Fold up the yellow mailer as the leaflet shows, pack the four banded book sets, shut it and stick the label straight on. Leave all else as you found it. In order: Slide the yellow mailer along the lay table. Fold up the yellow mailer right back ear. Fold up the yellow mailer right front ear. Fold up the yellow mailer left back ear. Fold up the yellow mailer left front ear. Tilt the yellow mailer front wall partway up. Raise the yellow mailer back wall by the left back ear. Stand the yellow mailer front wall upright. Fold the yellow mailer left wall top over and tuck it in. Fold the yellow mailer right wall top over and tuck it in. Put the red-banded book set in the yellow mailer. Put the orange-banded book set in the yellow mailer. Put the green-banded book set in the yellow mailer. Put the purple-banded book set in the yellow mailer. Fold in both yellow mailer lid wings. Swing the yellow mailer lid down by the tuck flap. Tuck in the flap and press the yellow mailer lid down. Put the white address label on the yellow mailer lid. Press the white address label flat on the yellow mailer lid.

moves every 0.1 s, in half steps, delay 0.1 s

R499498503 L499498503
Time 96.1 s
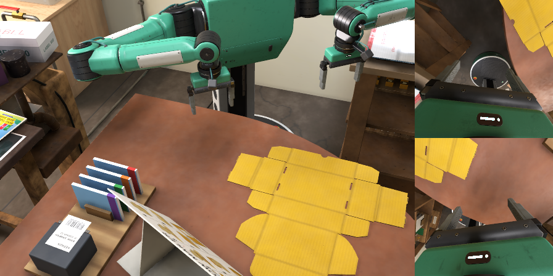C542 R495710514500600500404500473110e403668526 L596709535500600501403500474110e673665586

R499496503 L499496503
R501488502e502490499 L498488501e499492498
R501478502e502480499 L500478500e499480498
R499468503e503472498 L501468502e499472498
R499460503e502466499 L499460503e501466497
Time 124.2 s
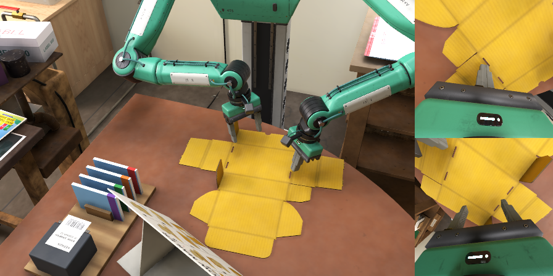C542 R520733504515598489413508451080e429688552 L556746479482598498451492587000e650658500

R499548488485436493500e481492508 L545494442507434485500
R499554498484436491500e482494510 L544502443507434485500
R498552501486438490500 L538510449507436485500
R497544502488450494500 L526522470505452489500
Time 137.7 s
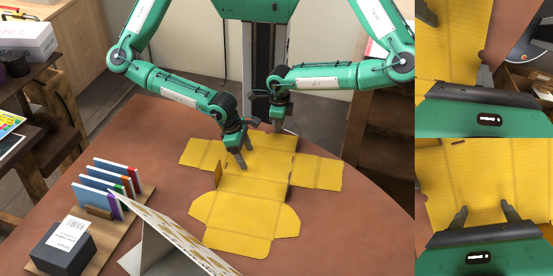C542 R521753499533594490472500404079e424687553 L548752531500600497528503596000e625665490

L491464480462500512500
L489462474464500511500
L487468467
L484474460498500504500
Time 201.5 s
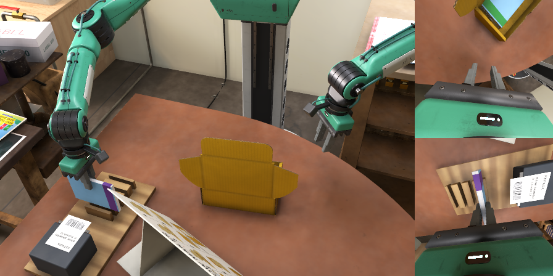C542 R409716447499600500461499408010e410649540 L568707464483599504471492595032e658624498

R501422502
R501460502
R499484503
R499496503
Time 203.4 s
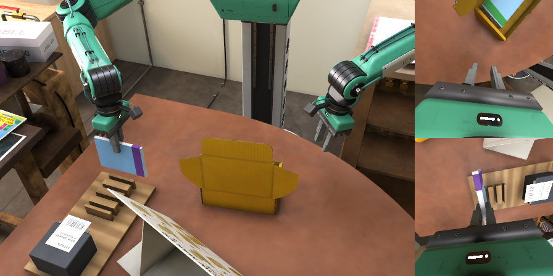C542 R432703467496600491463490408010e396645556 L568707464483599504471492595032e658624498

R608504586470494509500
R613506565470494509500e500520510
R623508544468492510500e521526478
R628510514468492510500e545538449
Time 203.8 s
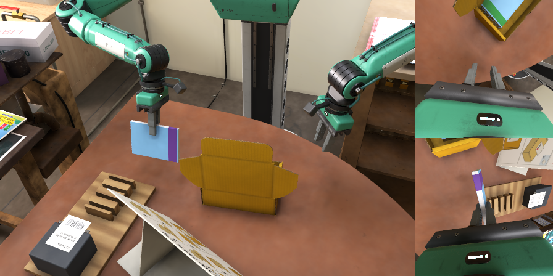C542 R455705483490594468469466411010e391650564 L568707464483599503471492595032e658624498

R631512490468492507500e566546433
R629512476468494507500e580546426
R628512475468494510500e587544425
R628512475468492510500e598544427
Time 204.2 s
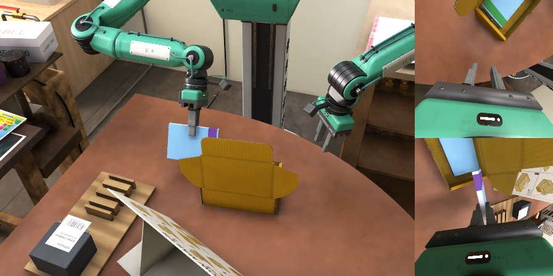C542 R483708480486583446476444420010e404658551 L568707464483599504471492595032e658624498

R626516474468492510500e604542436
R615532469470494509500e605542447
R597552465476496507500e598542462
R557576466486496505500e567542485
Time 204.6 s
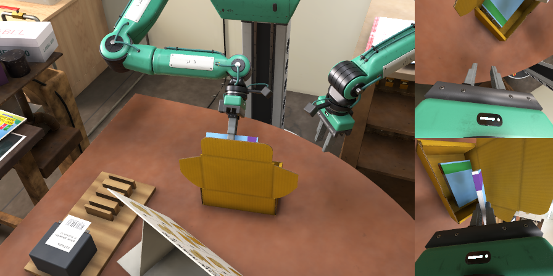C542 R512715472483566427485425435010e431670535 L568707464483599504471492595032e658624498

R516586467e534534503
R493576476e517526510
R488556482502500499515e508518509
R492532491512500496500e503504501
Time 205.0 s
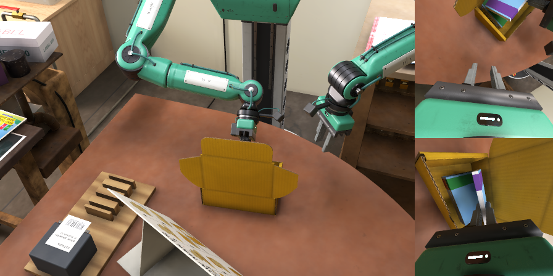C542 R515730466483565426486424437010e437675536 L568707464483599504471492595032e658624498

R496512498525500495527
R497506502532500493500
R498508504533500492515
R496512505532500493500
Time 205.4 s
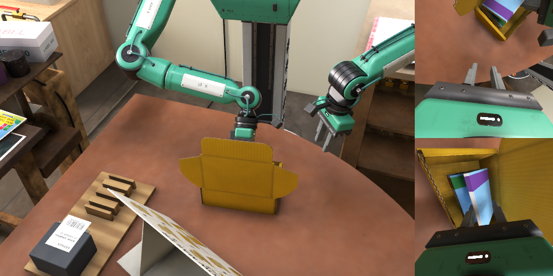C542 R514734466487580441483440422055e437674535 L568707464483599504471492595032e658624498

R498514504532500493515
R499518503532500493500
R499518503532500493509
R499520503533500492500
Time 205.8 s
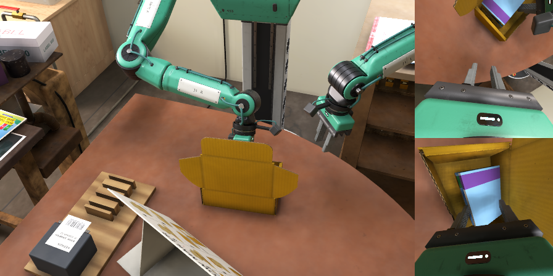C542 R514738466491591459480458411079e438673534 L568707464483599504471492595032e658624498

R499520506535502491500 L496496501500502500500
R502516513533500492500 L477488491498512501500
R504508519530500494500 L455478477496522501500
R501480519519500496500 L432470464494534502500
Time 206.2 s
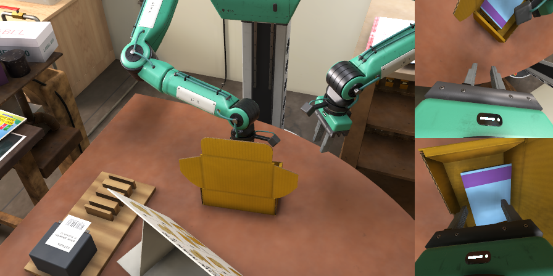C542 R515742468496598483479483404079e442674532 L565706462483598504477492597032e657624497

R497446514e488474489 L419466454494542502500e424488450
R489416515501500497500 L425476440493544500500e418492452
R475400517501500497460e479476495 L438490428491544501500e423502458
R451406517503500493460e441464509 L462504434494536502500
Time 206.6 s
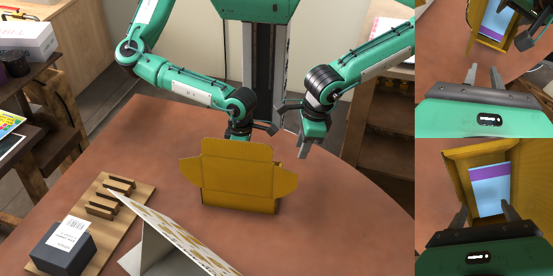C542 R512726471498599489478489403072e437668531 L548701448483599504512498599032e638622486

R428420518503500491460 L482510449496526501500
R410426518505500489500 L493506473
R406432516505500489500 L495498493498504501500
R406438504505500489500 L499498503498500501500
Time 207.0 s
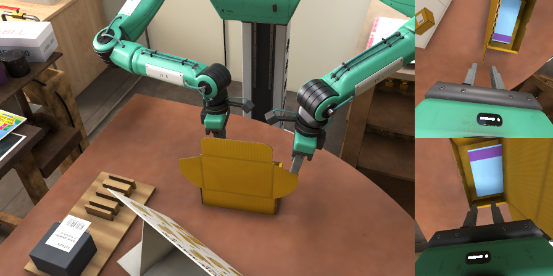C542 R497712474505600492478493403032e424662535 L546703441484599505524499597032e633624483

R409444488505498489500
R421464455505498489500
R435484426505500489500
R456494426503500491500
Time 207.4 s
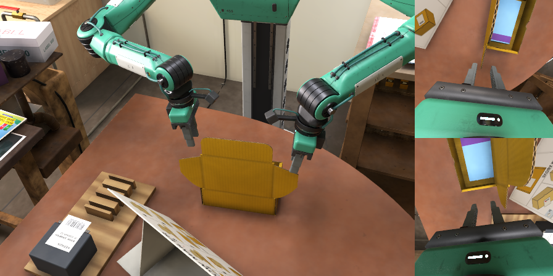C542 R479703468513599495478498402032e412656542 L545703441483598504524500597032e633624483

R471498444501500494500
R486500473
R495498493 L501496504
hold
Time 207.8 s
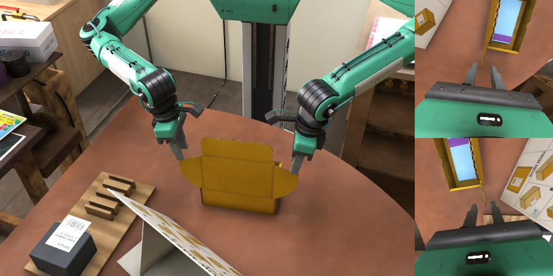C542 R474703457517598497478501402032e415655539 L546703441483598504523500597032e633624483

hold
hold
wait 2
R500498500
hold
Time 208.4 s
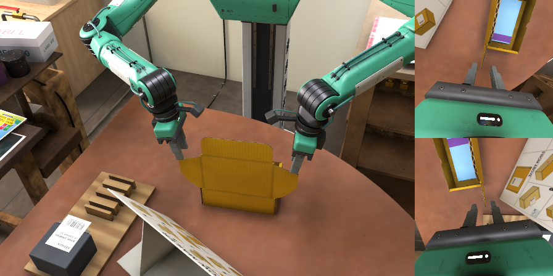C542 R474703457517599496478500402032e415655539 L546703441483598504523500597032e634624483

hold
hold
R503520501 L497520502
R503542498500502500500 L491542501
R505554497e515518497 L489552502e477524491
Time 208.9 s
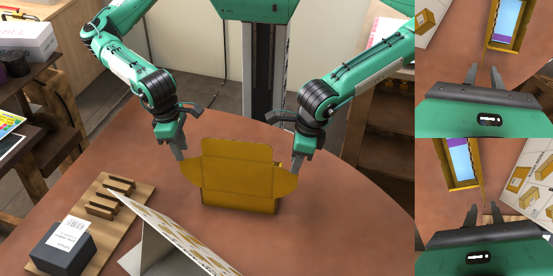C542 R474704457517599496478500402032e415656538 L545704441483598504523500597032e633625483

R507548495499502498468 L488546501498500501468e477520491
R504526499 L494528502
R499508503
hold
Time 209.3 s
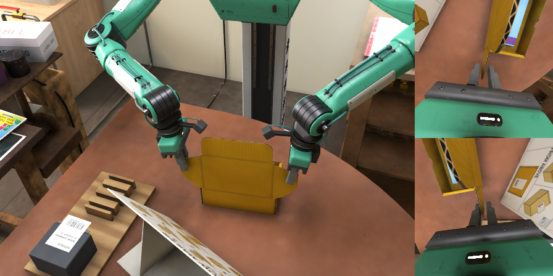C542 R475714456517598496477500403003e417660538 L543714441483598504523500597003e630629482

hold
hold
R499498503500502500500 L499496503500498500500
R500498507500514500500 L500496507500486500500
R502498513500528500500 L500496514500472500500
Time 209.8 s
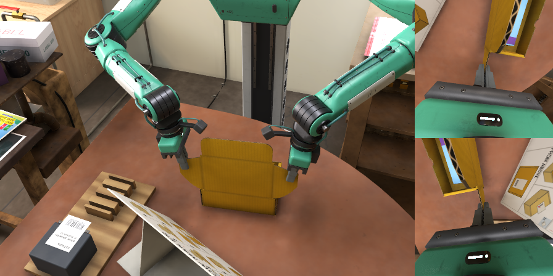C542 R475714456517598496475500403002e417660539 L544714441483598504522500598002e630629482

R506498520500548500500 L500496522497454499500
R511498524501564502500 L499496527500438500500
R516498523501572502500 L496496529500428500500e500490500
R519498524503576501500 L490496528500422500500e493490497
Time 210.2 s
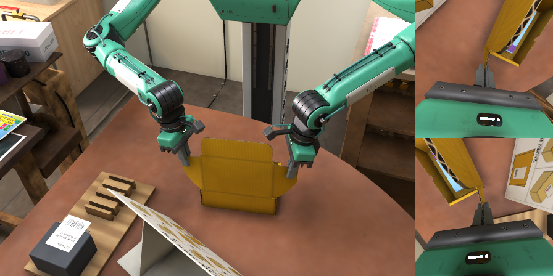C542 R477714459515598490446500416002e415662542 L544714445482598498490500600002e633628483

R522498521502580499500 L486496529500420500500e489494495
R525500519502580499500 L483498529500422500500e483498492
R527498515500578500500 L481498525498424501500
R528500512498574501500 L480498524497424502500
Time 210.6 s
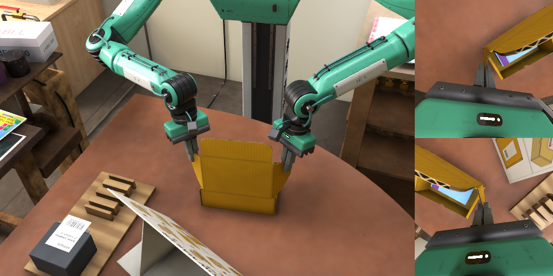C542 R481714463507598483409500459002e416666543 L541714450486598489437500578002e632626483

R527502511494570499500 L479500522494428502500
R525502512492566498500 L480500521491434504500
R523506513483556500500e521524502 L483504521484444509500e479512495
R520510518474544501500e509524513 L490510524476456511500e486514497
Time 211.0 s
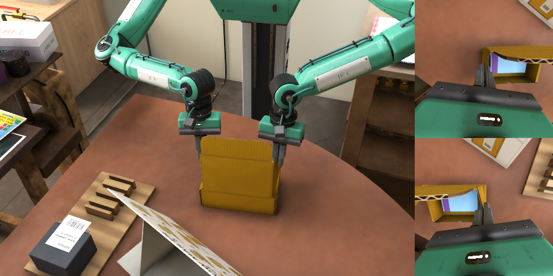C542 R487714465497597478401500511002e422672542 L537715455493598479406501535002e627628481

R514518524465528502500 L498516528466470511500
R510524529458516507500 L503522532459484511500
R507530532452508508500 L507528532453492513500
R504536531449502511500 L509534530450498512500
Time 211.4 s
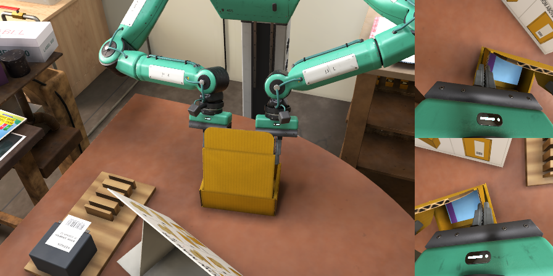C542 R491718469487589456406503533002e422678548 L536718460491589455401497513002e626633481

R503538529447500512500e490540548 L507538527450500512500e492570510
R503538525452502511500e496538544 L507538524452498511500e484570511
R501534519458500510500e503534537 L505534518459498511500e482564512
R499528513467500508500e505526528 L505528514468500507500
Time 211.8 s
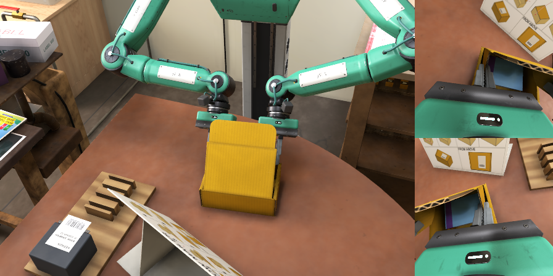C542 R492726474480564426406508532002e420687558 L537726465484564425401493514002e625648483

R500516507482500502500 L504516509483500504500
R501506504496500501500
hold
L501500502500500500500
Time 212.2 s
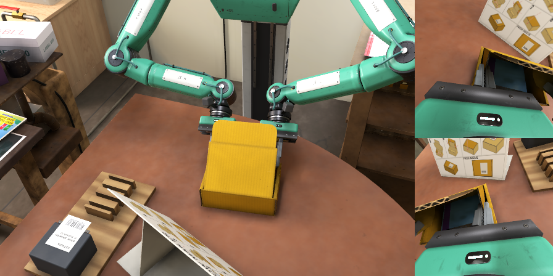C542 R492729476478551417405509530002e421691562 L537729467482552416402491516002e623655485

hold
L501500502
R498500501502500499518
hold
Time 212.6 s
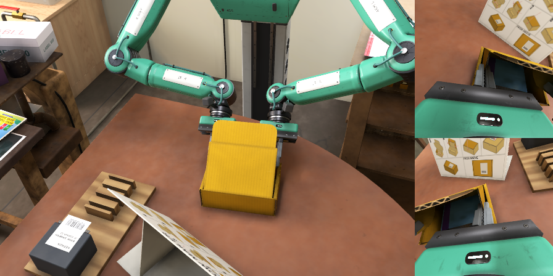C542 R492729476478551417405509530002e421691562 L537729467482551416402492516002e623655485

hold
R501498502
R501496504
R504492512
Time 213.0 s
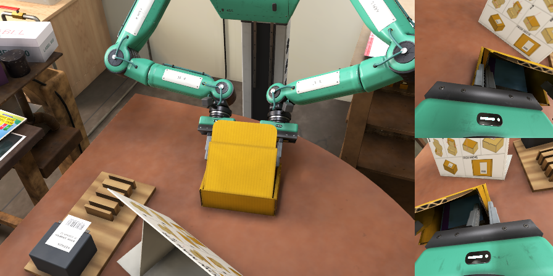C542 R492729476479552417405509530020e421691562 L537729467482551416402492516002e623655485

R505486521
R507484524
R505484525
R505482525
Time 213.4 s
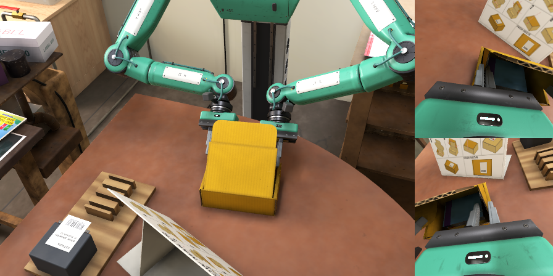C542 R493727480479552417405509530020e420691563 L537729467482551416402492516002e623655485

R504482524498500501500
R501480523492492503500
R498480521485480506512e463480516
R490478517475464510500e440464526
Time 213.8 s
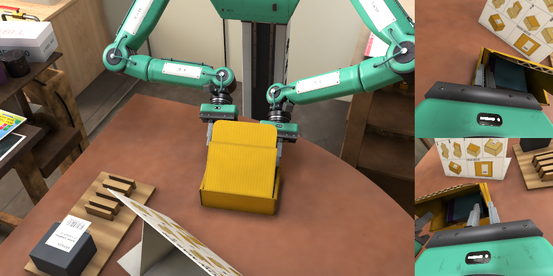C542 R494723485483547413403509523023e416690566 L537729467482551416402492516002e623655485

R487476514465452512500e425452539
R486476515461446514500e424448548
R487476514460444516500e432448549
R486476512459444514500e441450548
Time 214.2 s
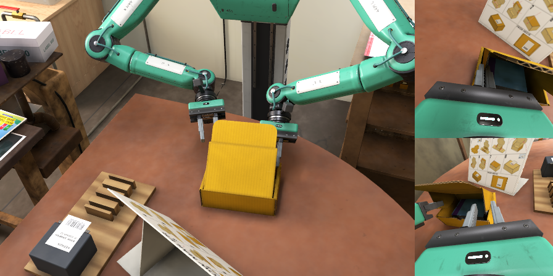C542 R491718488515521403401499484032e400679576 L537729467482551416402492516002e623655485

R486476512459444514500e449452542
R485476513460446516500e459452528
R486478515461446517500e467438494
R488476511461444517500e476430468
